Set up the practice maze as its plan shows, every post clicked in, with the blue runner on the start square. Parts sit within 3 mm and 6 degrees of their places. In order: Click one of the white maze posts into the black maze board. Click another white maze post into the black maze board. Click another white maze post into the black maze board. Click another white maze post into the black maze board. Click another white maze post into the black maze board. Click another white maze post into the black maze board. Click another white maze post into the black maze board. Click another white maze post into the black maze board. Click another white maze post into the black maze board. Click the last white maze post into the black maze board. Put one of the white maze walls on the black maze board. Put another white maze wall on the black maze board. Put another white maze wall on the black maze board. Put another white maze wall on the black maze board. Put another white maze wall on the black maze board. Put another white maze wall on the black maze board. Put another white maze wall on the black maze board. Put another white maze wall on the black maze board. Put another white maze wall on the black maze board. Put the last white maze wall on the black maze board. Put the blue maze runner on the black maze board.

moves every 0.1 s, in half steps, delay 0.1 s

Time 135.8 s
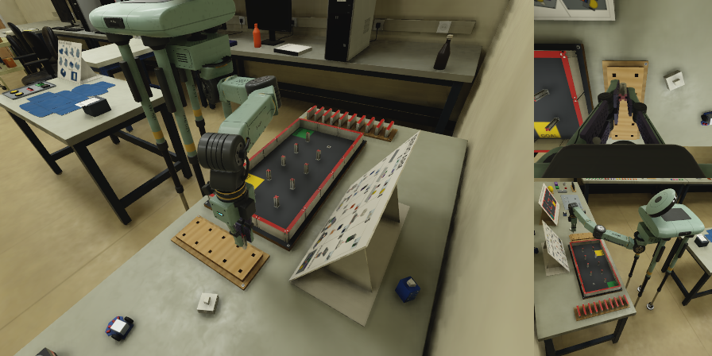C540 R482626346501600499443500418011e496575432

R573500624
R571500624
R572500623
R571502620
R572502623
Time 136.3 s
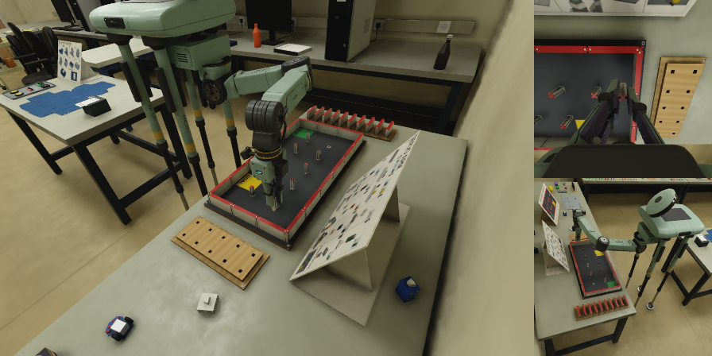C540 R501626378501600499443499418011e524572462

R572502623
R572502623
R571502620
R571500620
R573500621
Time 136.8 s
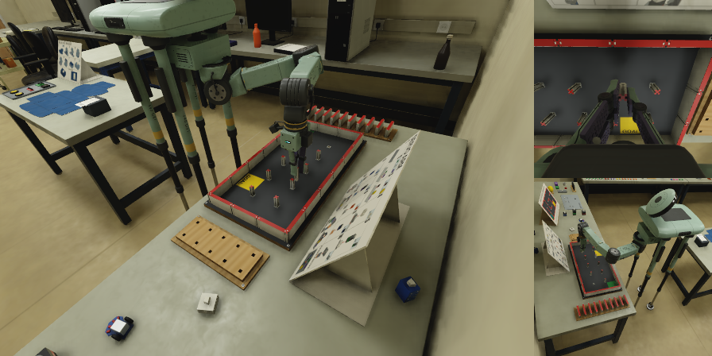C540 R519626409500600499443499418011e535572495

R575502622
R573502621
R572502623
R572500623
R571500620
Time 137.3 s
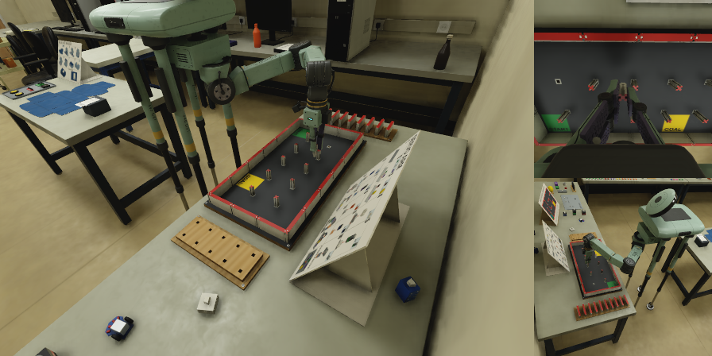C540 R538626441500600499443499418011e534575528

R571500620
R569504616
R563518607
R552534588
R532542553
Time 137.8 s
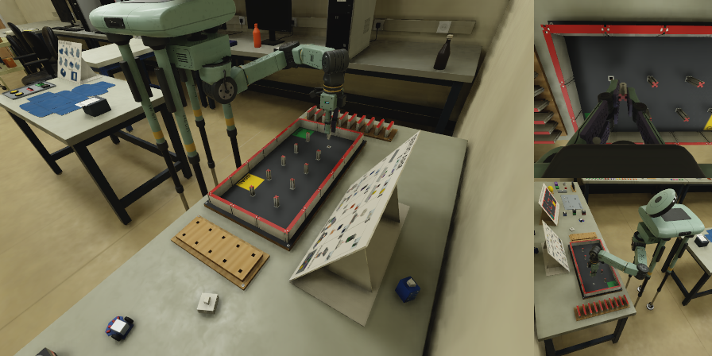C540 R556629471500600499443499418011e524580553

R512540518
R500526500
R499512497
hold
hold
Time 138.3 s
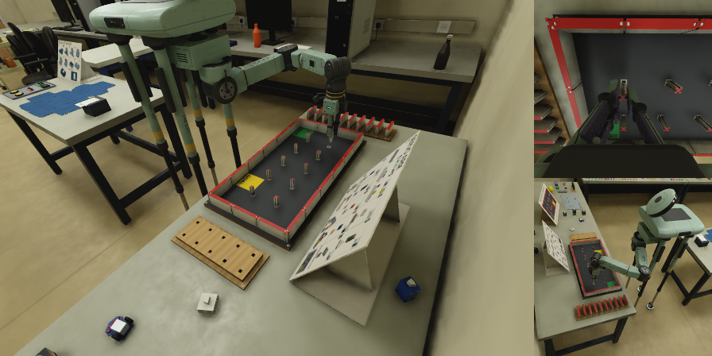C540 R559636475500600500443500418011e522584557

R500500500
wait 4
R498500499
hold
hold
hold
R496514502
R492528504
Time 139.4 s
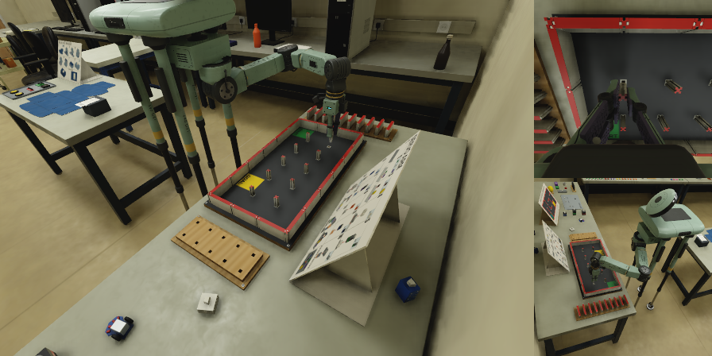C540 R558636475500600500443500418011e522584558

R492530504
R496522502
R497518501
R500518500
R500518500
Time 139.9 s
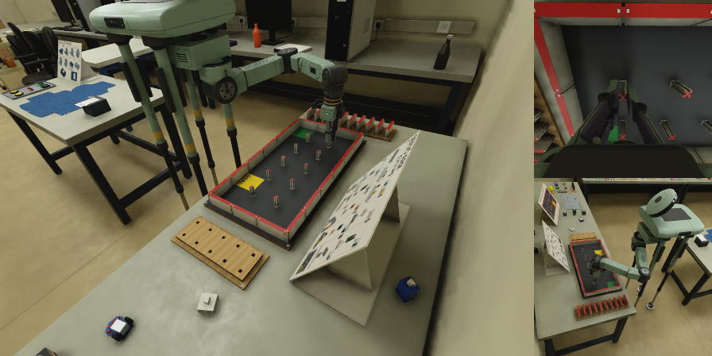C540 R557642476500600500443500418011e521587559

R500518500
R500516500
R500516500
R500510500
R500498500
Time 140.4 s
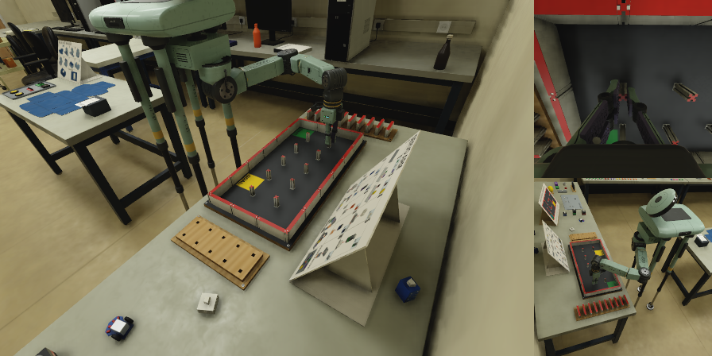C540 R557645476500600500443500418011e521589559

hold
hold
hold
R500496500500500500514
hold
hold
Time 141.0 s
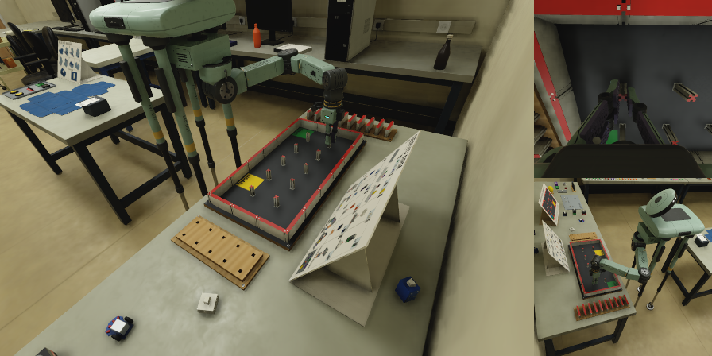C540 R557645476500600500444500417011e521588559

hold
hold
hold
R500494500
R500480500
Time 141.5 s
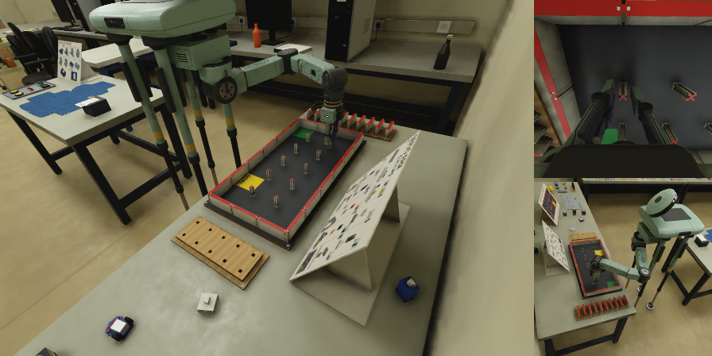C540 R557644476500600500443500418025e521588559

R500458500
R500434500
R500430500
R500448500
R500470500
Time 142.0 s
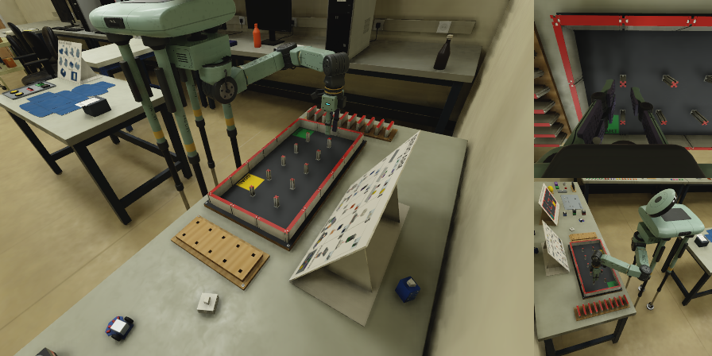C540 R557630476500600500443500418025e521582558

R500490500
R500496500
hold
R500500500
B499503500
